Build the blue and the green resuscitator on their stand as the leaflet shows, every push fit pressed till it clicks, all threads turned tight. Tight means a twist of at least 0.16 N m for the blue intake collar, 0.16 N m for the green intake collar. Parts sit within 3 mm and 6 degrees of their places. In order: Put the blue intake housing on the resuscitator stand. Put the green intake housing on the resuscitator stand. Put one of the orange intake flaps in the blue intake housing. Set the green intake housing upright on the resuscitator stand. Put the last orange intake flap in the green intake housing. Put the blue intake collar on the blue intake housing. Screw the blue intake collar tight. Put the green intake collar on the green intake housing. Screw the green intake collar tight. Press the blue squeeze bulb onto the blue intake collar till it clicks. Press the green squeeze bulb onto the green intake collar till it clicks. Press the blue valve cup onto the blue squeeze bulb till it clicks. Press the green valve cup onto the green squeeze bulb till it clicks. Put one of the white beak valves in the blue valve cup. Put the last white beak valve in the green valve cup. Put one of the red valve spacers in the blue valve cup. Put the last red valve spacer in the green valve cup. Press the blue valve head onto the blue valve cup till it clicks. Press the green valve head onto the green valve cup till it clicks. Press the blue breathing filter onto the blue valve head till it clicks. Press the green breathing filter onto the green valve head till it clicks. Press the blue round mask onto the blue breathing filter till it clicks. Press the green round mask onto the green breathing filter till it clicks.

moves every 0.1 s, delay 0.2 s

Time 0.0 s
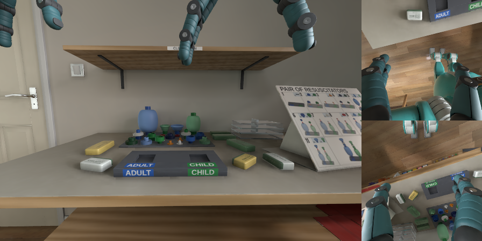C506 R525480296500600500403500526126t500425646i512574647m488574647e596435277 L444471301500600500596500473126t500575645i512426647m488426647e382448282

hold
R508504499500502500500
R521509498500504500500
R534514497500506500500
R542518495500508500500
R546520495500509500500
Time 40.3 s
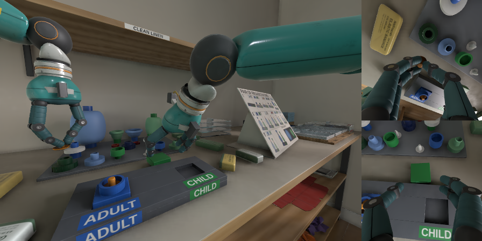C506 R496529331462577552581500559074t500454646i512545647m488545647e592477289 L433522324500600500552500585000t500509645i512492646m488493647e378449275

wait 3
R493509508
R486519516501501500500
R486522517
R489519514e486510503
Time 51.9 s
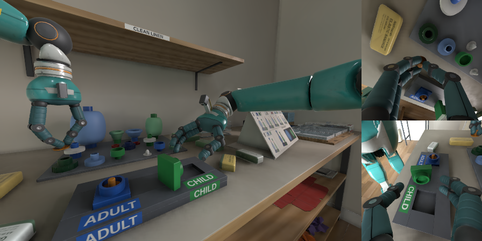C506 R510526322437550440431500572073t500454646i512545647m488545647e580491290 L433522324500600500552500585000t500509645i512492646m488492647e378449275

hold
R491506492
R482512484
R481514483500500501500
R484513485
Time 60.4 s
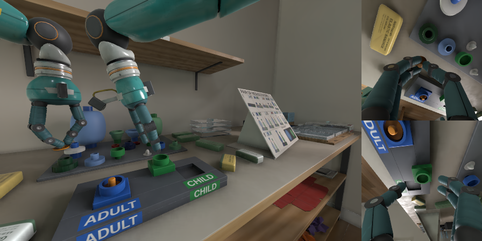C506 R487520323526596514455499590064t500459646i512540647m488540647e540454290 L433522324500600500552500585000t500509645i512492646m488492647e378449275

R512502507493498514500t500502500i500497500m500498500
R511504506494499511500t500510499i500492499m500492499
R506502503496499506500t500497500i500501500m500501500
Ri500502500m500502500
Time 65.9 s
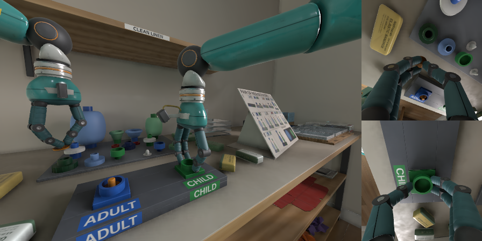C506 R511535324498600501450498587035t500474645i512526646m488526646e579465292 L433522324500600500552500585000t500509645i512492646m488492647e378449275

Rt500498500i500502500m500502500
Rt500497500i500503500m500503500
Rt500496500i500504500m500504500
Rt500491500i500510500m500510500
Ri500511500m500511500
Ri500510500m500510500
Ri500503500m500503500
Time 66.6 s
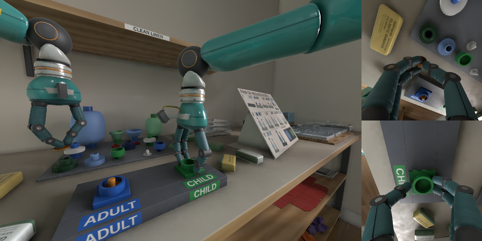C506 R511535324498600501450498587045t500468645i512530646m488530646e579465292 L433522324500600500552500585000t500509645i512492646m488493647e378449275

Rt500499501i500499501m500499501
hold
Ri500498500
Rm500499500
hold
R500497500 L503500500500501500500
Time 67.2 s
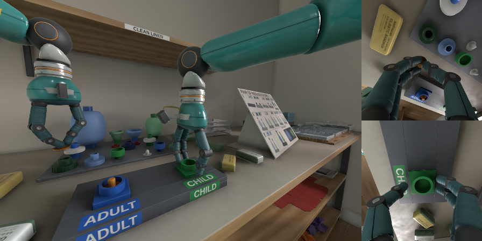C506 R511535324498600501450498587057t500463646i512536647m488536647e579465292 L433522324500600500552500585000t500509645i512492646m488492647e378449275

R501485499 L516498500500506500500
R505472498 L531497499500511500500
R516466494500499500500e516477493 L543496498500512500500
R526464488500498500500 L550495498500511500500e521528544
R535467485500497500500 L553495497
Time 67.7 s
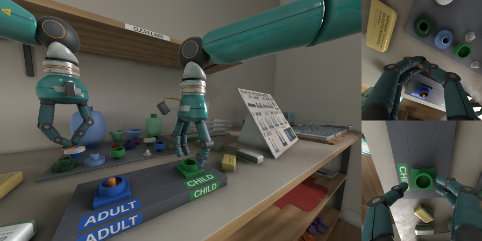C506 R512529324498600501450498587056t500463646i512536647m488536647e581462292 L440521323500600500559500581000t500509645i512492646m488492647e380453281

R540472483500496500500 L554495496500499500500
R543480483499495499500 L554497496500492500500
R545485483499494499500 L553499497500487500500
R547490484499494500500 L553501498500485500500
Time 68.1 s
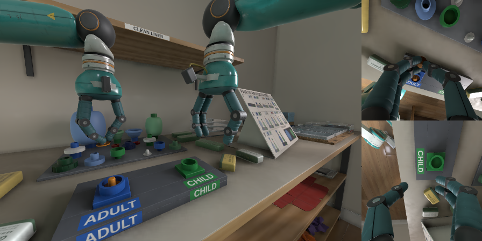C506 R526514318497600502446497584056t500463646i512536647m488536647e596453285 L463519322500600500566500575000t500509645i512492646m488492647e391465301

R549494484499493499500e539496469 L553503498500485499500
R549497484500493499500e536497468 L553506500500489499500e552509525
R548499485500493499500e535501465 L552509501500493500500e552508520
R548502485499493500500e532503462 L552512501500498500500e551509515
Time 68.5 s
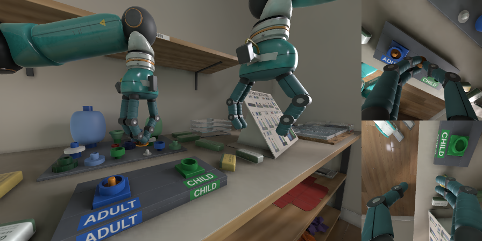C506 R547509310498600501438498579056t500463646i512536647m488536647e613450273 L486519321500600500549500587000t500509645i512492646m488492647e413473317

R549504484499494500500e529502461 L549515501500503500500
R549504483499495499500 L541514501500506499500
R548504482500496499500 L530511501501507499500
R547505482500498499500 L516507500
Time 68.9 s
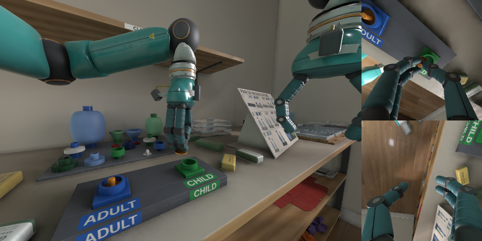C506 R569510304498600501431498572056t500463646i512536647m488536647e628451256 L509524321499600499545501589000t500509645i512492646m488492647e436477324

R547506483 L505503500
R547507483499501499500 L501501500500501500500
R546507483500503499500 L500500500
R539506486500505499500
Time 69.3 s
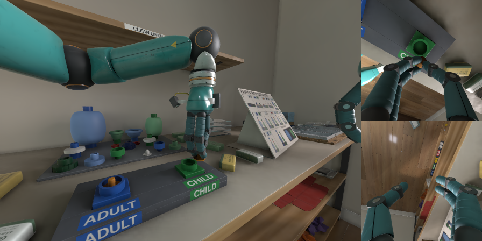C506 R590512296499600501428499569056t500463646i512536647m488536647e637453237 L518527322500600500551500586000t500509645i512492646m488492647e444479325

R530505489500505499500
R516503494
R505500499500501500500
R500500501
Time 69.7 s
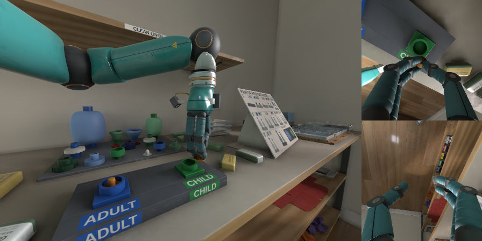C506 R607515290500600500432500573056t500463646i512536647m488536647e640453222 L518527322500600500551500586000t500509645i512492646m488492647e444479325

hold
hold
hold
L489502505
L479505510
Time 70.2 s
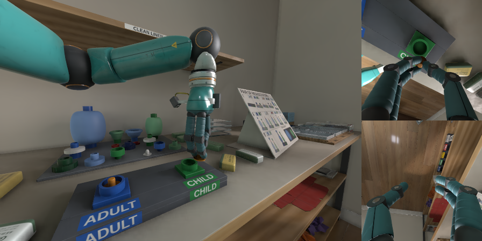C506 R609515289500600500433499574056t500463646i512536647m488536647e640453221 L518527322500600500551500586000t500509645i512492646m488492647e444479325

L484508508
L494510503
L499508500
hold
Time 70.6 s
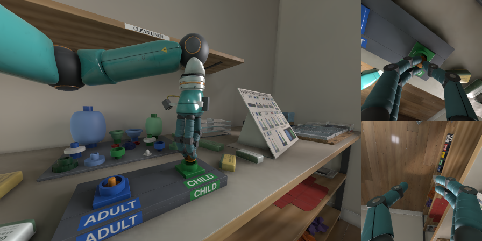C506 R609515289500600500433500574056t500463646i512536647m488536647e641453221 L512529325500600500551500586000t500509645i512492646m488492647e438480324

hold
hold
Lt500496499i500502500m500503499
Lt500501499i500498500m500498499
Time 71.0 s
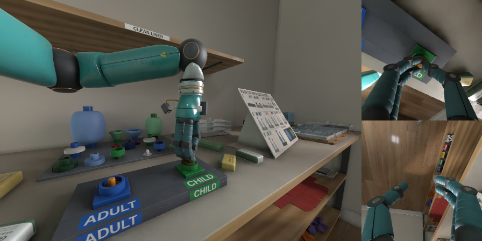C506 R609515289500600500433500574056t500463646i512536647m488536647e640453221 L511531325500600500551500586000t500509645i512492646m488492647e437481324

Lt500506500i500493500m500493499
Lt500508500i500492500m500492500
Li500492500m500492500
Li500496500
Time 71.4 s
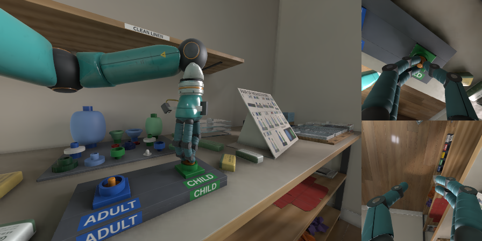C506 R609515289500600500433499574056t500463646i512536647m488536647e640453221 L511531325500600500551500586006t500512645i512488646m488489646e437481324

Lm500498500
hold
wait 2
L494490505500499500500t500509500i500492500m500492500
L487480511500498500500t500516500i500485500m500485500
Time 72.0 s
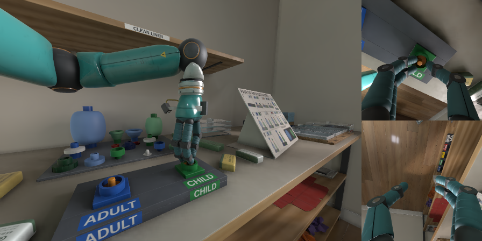C506 R609515289500600500433500574056t500463646i512536647m488536647e640453221 L511531325500600500551500586017t500517645i512483646m488483646e438481324

L476479520500497499500t500514500
L466483528500495500500
L461486533499491500500
L460488535500486500500
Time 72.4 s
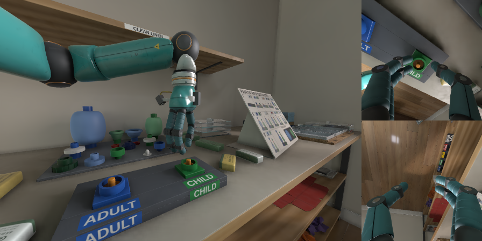C506 R609515289500600501433499574056t500463646i512536647m488536647e640453221 L506525330500600500549500587041t500530646i512472646m488471647e432477323

L461491535500479500500
L462494536500472500500
L461498537500468500500
L460502536500467500500
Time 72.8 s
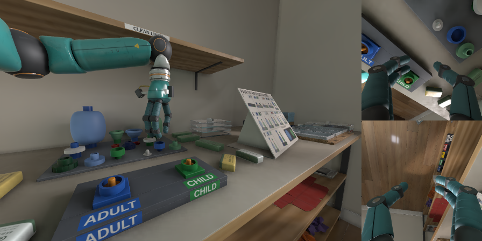C506 R609515289500600501433499574056t500463646i512536647m488536647e640453221 L488520345500600500529500596048t500533646i512468646m488468647e419473320

L460505535501470501500
L460506534501475501500
L459508533500480500500
L460509531500483500500
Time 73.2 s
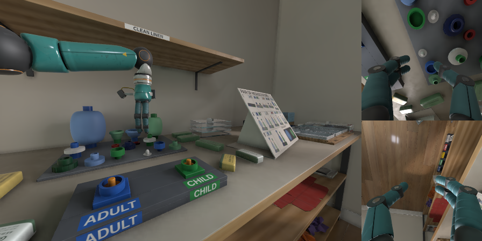C506 R609515289500600501433499574056t500463646i512536647m488536647e640453221 L471520361500600499481501598048t500533646i512468646m488468647e412472316

L466508526501487500500
L474507519501492501500
L485504510
hold
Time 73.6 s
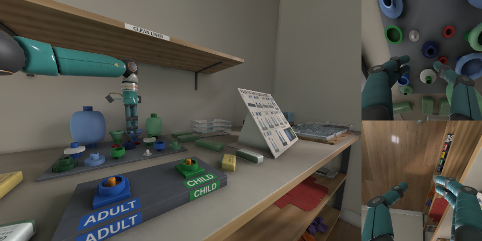C506 R609515289500600501433499574056t500463646i512536647m488536647e640453221 L456523373501600499457501590048t500533646i512468646m488468647e410473315

L500500500501500500500
L500500500
L500500500500500500500
hold
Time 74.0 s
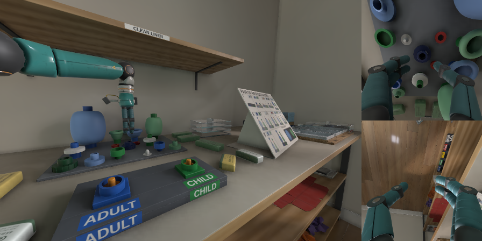C506 R609515289500600500433499574056t500463646i512536647m488536647e640453221 L450525377500600500453500588048t500533646i512468646m488468647e409473315

hold
hold
L500511501t500496500i500504500m500504500
L500521502t500495500m500505500
R500500500 L500524502t500495500i500504500m500505500
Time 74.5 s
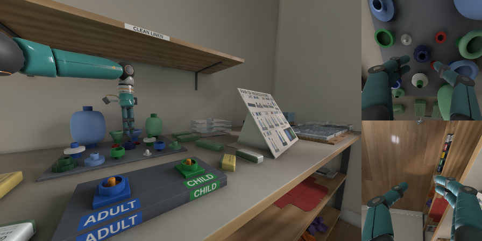C506 R609515289500600500433499574056t500463646i512536647m488536647e640453221 L450525377500600500453500588048t500533646i512468646m488468647e409473315

L500521501t500495500i500505500m500505500
L500516500t500495500m500505500
L500512500t500495500i500504500m500505500
L500507500t500495500i500504500m500505500
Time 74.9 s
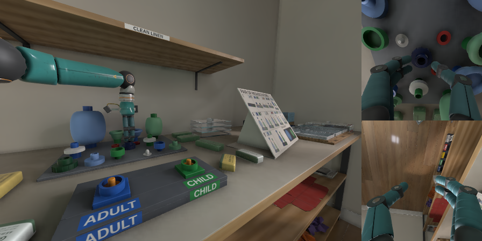C506 R609515289500600500433500574056t500463646i512536647m488536647e640453221 L450534378500600500453500588037t500528646i512473646m488473647e410477315

Lt500495500i500504500m500505500
Lt500501500i500504500m500505500
Lt500501500i500504500m500500499
Lt500498499i500499500m500501499
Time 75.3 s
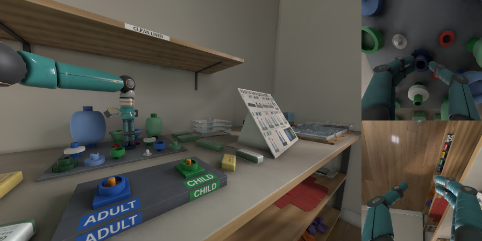C506 R609515289500600500433499574056t500463646i512536647m488536647e640453221 L450537378500600500453500588026t500522646i512478646m488479647e410479315

Lt500489497i500503499m500505499
Lt500484494i500508497m500510497
Li500510497m500511497
L500499500t500488496m500512497
L501492500i500510497m500512496
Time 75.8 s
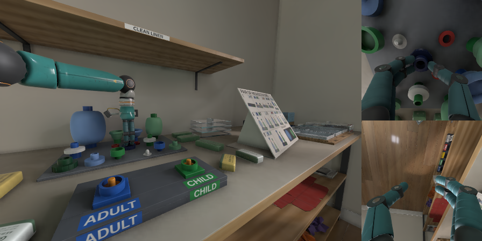C506 R609515289500600500433500574056t500463646i512536647m488536647e640453221 L450537378500600500453500588024t500520645i512479646m488480646e410479315

L502483497
L506475487500498500500
L511471475499496500500
L515472463499494500500e484483490
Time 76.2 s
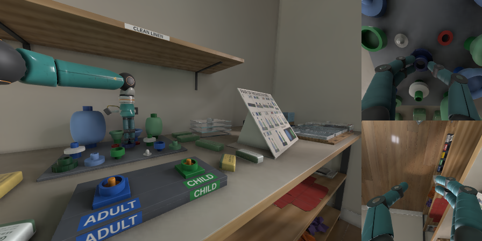C506 R609515289500600500433500574056t500463646i512536647m488536647e640453221 L451534377500600500453500588023t500520645i512479646m488481646e409477315

L518477455500492500500t500486495i500510497
L519483451500491500500t500484494i500512496m500513496
L520488449499491499500t500483493i500513496m500514495
L520494448499491499500t500482493m500515495
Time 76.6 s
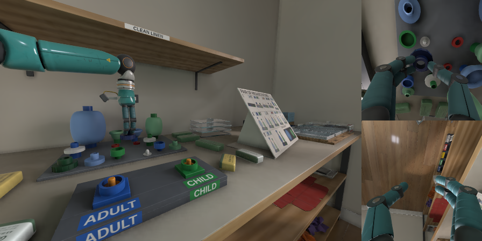C506 R609515289500600500433500574056t500463646i512536647m488536647e640453221 L457522362500600500445500584023t500520645i512479646m488481646e403471311

L520498448499492500500
L520501448499494500500i500514495
L520502447499495499500
L520504447
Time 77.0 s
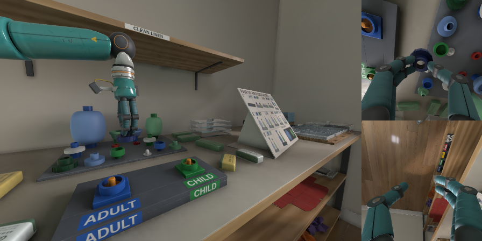C506 R609515289500600500433499574056t500463646i512536647m488536647e640453221 L465518339500600500435500576022t500520645i512479646m488481646e398468307

L519506449499498500500
L516507458e510502508
L513507468499499500500
L507505482
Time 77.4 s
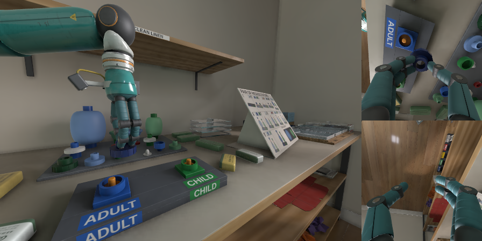C506 R609515289500600500433500574056t500463646i512536647m488536647e640453221 L474520316500600500431500572022t500520645i512479646m488481646e400469308

L503502494
hold
hold
hold
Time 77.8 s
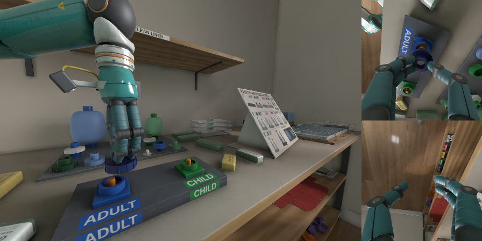C506 R609515289500600500433500574056t500463646i512536647m488536647e640453221 L477522307500600500430500572022t500520645i512479646m488481646e403470311

hold
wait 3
L493505495500500499500
L487509491500500498500
L489511493
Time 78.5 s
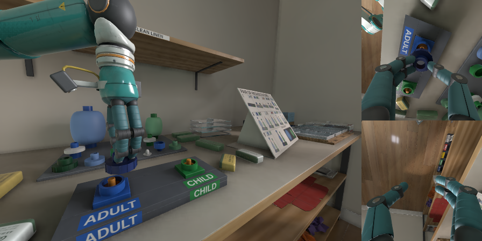C506 R609515289500600500433499574056t500463646i512536647m488536647e640453221 L477522307500600499430501572022t500520645i512479646m488481646e403470311

L496511498500500499500
L500511500
L500510500
L500506500
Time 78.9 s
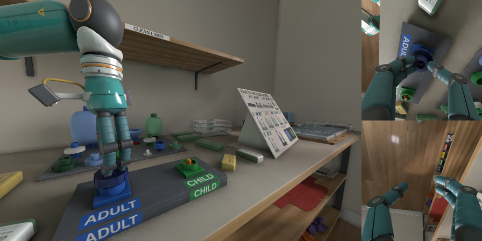C506 R609515289500600500433499574056t500463646i512536647m488536647e640453221 L473527304502600500430502572022t500520645i512479646m488481646e397470307

hold
hold
L500501500500522500500
L501501501500545500500
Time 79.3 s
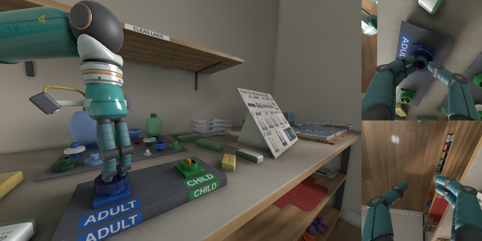C506 R609515289500600501433499574056t500463646i512536647m488536647e640453221 L473529304502600500430502572022t500520645i512480646m488481646e397471307

L501501501500552501500e504501503
L501501500500553501500m500516494
L502501500500554500500
L501501500500553500500
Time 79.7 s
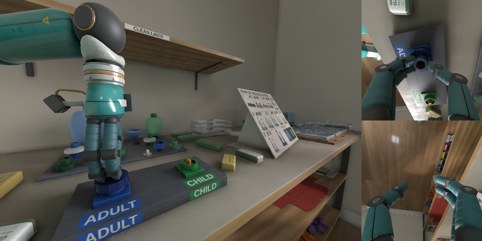C506 R609515289500600500433499574056t500463646i512536647m488536647e640453221 L474529304502600498485502599022t500520645i512479646m488481646e398472307

L501501499500553500500
L501501499500553500500e502501502
L501501499500553500500
L501501499500553500500
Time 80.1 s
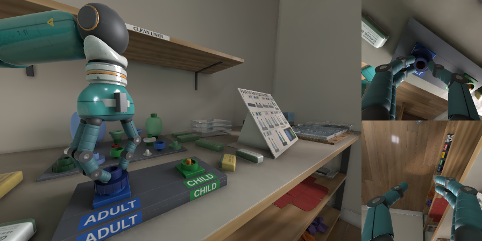C506 R609515289500600500433499574056t500463646i512536647m488536647e640453221 L474529304500600498561502579022t500520645i512480646m488481646e399474308

L501501499500553500500
L501501499500553500500e502500502
L500501499500553500500
L500501498500552500500
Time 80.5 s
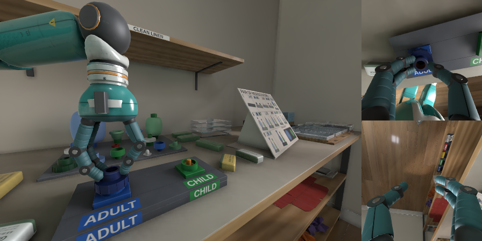C506 R609515289500600500433500574056t500463646i512536647m488536647e640453221 L474529304499600498599501510022t500520645i512479646m488481646e401475309

L500501499500552500500
L499501499500553500500
L499501499500553500500e499499499
L499501499500553500500
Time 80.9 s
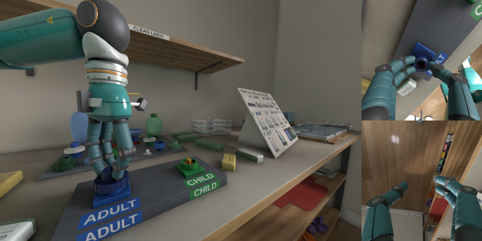C506 R609515289500600500433499574056t500463646i512536647m488536647e640453221 L474529303498600500577501436022t500520645i512480646m488481646e401475310

L499501499500553500500
L499501500500553500500
L499501500500553500500t500483494e496498497
L499501500500553500500t500487496i500511497m500512496
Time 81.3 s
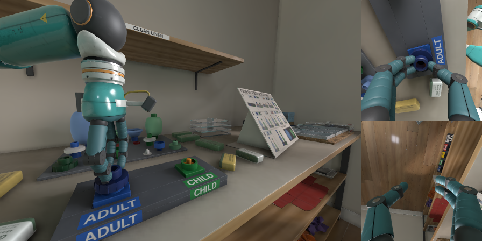C506 R609515289500600500433500574056t500463646i512536647m488536647e640453221 L474529303499600501507502400022t500520645i512480646m488481646e400474309

L499501500500553501500t500496499i500504499m500504499
L499501501500549501500t500501500i500499500m500499500
L499501500500530500500t500502500i500498500m500498500
L499501500500511500500t500503500i500497500m500497500
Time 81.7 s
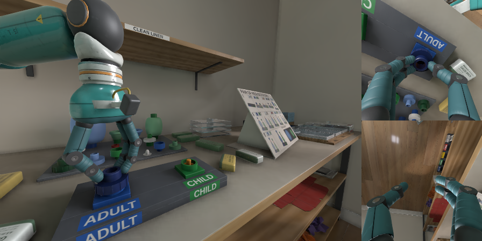C506 R609515289500600500433500574056t500463646i512536647m488536647e640453221 L473529303500600502434502425024t500520645i512479646m488480646e399475308

Lt500504500i500496500m500496500
Lt500512500i500487500m500486500
Lt500516500i500484500m500483500
L501500500499498500500i500488500m500487500
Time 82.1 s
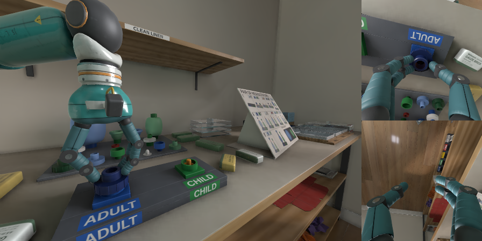C506 R609515289500600500433500574056t500463646i512536647m488536647e640453221 L473530303500600502421502439032t500525645i512475646m488476646e398475307

L502500501498493500500t500508500i500494500
L502500501498483500500
L501500500499467500500e501497501
L501500500500454500500
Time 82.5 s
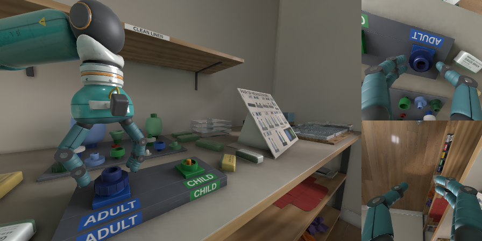C506 R609515289500600500433499574056t500463646i512536647m488536647e640453221 L474530304500600500426500432060t500539645i512461646m488462646e399475308

L500499500500450500500
L500500500500449500500
L500500500500448500500
L501500500500448500500e501497501
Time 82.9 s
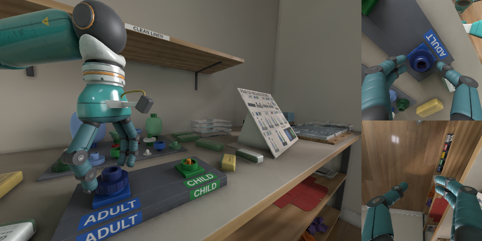C506 R609515289500600500433499574056t500463646i512536647m488536647e640453221 L474529304500600500476500403061t500540645i512461646m488462646e399475308

L501500500501449500500
L500500500501449500500
L500500500500449499500
L500500501500448499500
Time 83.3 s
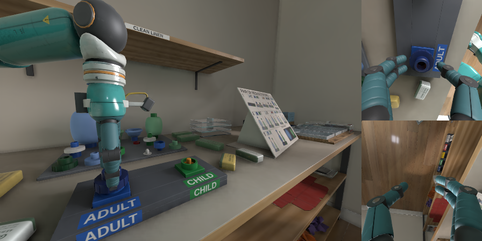C506 R609515289500600500433499574056t500463646i512536647m488536647e640453221 L474529304500600500560500420061t500540645i512461646m488462646e400474309

L500500501500448500500e501498500
L500500500500449500500
L500500500500449500500
L500501500499448500500
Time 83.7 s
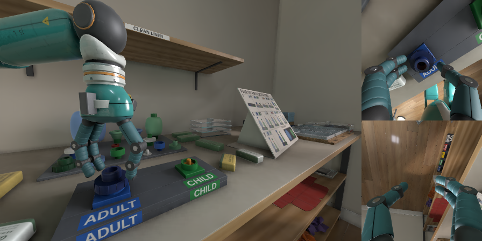C506 R609515289500600501433499574056t500463646i512536647m488536647e640453221 L474530304500600500599500486061t500540645i512461646m488462646e399474308

L500501500500448500500e499498500
L500503500500449500500
L500503500500449500500
L500503500500448500500
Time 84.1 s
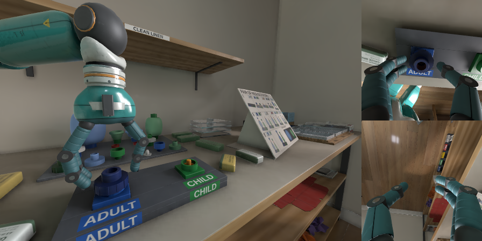C506 R609515289500600501433499574056t500463646i512536647m488536647e640453221 L474530304500600500580500560061t500540645i512461646m488462646e399474308

L500503500500448500500e499499500
L499504500500449500500
L499504500500449500500
L500503500500449500500t500495500i500505500m500505500
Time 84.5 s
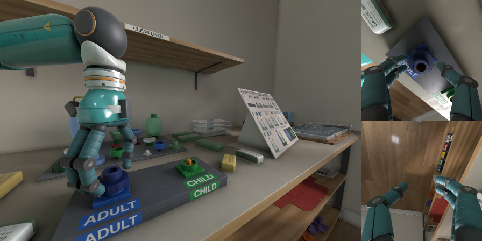C506 R609515289500600500433500574056t500463646i512536647m488536647e640453221 L474532304500600499514501599061t500540645i512461646m488462646e399474308

L500502500500449500500
L500501500500455500500t500495500i500505500m500505500e500498500
L500501500500474500500t500495500i500505500m500505500
L500500500500498500500t500495500i500505500m500505500
